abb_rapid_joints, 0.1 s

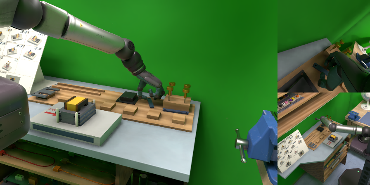R joints -24 93 -68 57 50 42 52, 723 -127 16, 0 0 -100, 41 -91 0, 15, tips 17 26 106, 17 68 107, 6 43 74, -10 40 66, -21 39 60. Torso joints 822. Base. Camera -103 -341 361, 89 29 -34, 33 -94 6
MoveAbsJ [-24.1,92.6,-68.1,57.0,50.0,42.1,51.6], vmax, fine, tool0;
g_MoveTo 14.7;
Set_thumb [17.0,25.9,106.1];
Set_index [17.2,67.7,107.4];
Set_middle [6.1,43.5,74.4];
Set_ring [-9.8,40.1,66.4];
Set_little [-21.3,39.1,59.9];
Set_torso [822.4];
Set_base [0.0,0.0,0.0];

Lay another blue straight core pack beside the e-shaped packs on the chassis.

MoveAbsJ [-23.5,93.9,-68.0,55.6,49.9,41.8,52.8], vmax, fine, tool0;
Set_thumb [17.1,25.8,106.1];
Set_index [16.6,67.7,107.2];
Set_middle [6.1,43.5,74.5];
Set_ring [-9.8,40.1,66.5];
Set_little [-21.1,39.1,60.0];
Set_base [0.2,0.0,0.0];
